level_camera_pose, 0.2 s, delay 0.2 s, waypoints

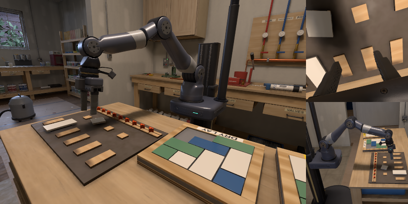R -239 187 546, -8 99 -12, 76 -2 -64, 61. Base. Camera 290, 0 27 96, 100 -2 0
R440547387492599488576498436061 B500500500

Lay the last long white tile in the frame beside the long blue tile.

R417551400489598486576499435061 B500501500
